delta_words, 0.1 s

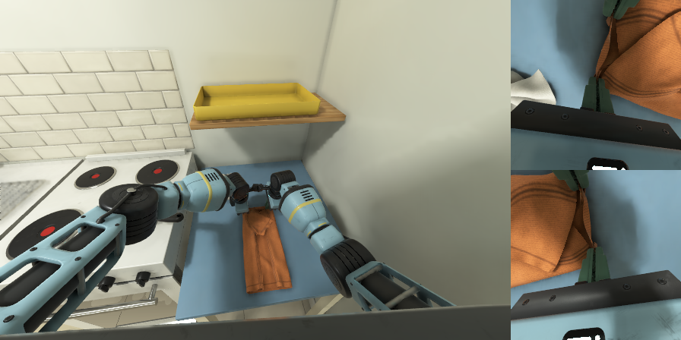R 56 622 486, -20 96 21, -15 -24 96, 2. L -47 623 470, 9 96 25, 13 24 -96, 2. Base. Head -3 40. Camera 1449, 0 64 76, 100 0 0

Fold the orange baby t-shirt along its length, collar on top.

R right 1 up 11 near 4 tipaway 1 close 1 L up 11 near 4 tipaway 1 close 1 B500500500
